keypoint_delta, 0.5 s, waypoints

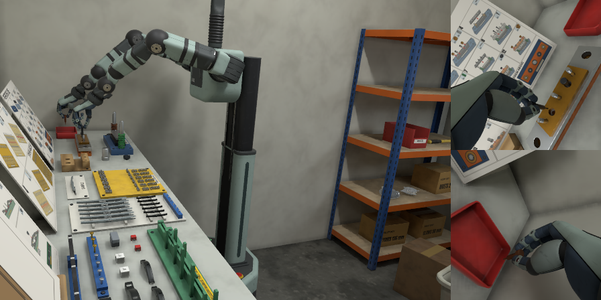R -729 377 1800, -15 94 31, -94 -4 -33, 5, tips 13 30 104, 20 48 105, 6 47 105, -8 36 47. L -562 364 1558, 0 100 0, 99 0 12, 4, tips 13 -30 104, 20 -45 105, 5 -49 105, -8 -36 47. Base. Camera 470, 2 26 97, 100 -8 0

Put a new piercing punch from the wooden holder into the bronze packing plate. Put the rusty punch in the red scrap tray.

R502501498495499499505500502t501509497i499494498m500497499r500500500 L500500498496500500505500502t501491497i499504498m500506498r500500500 B500500500
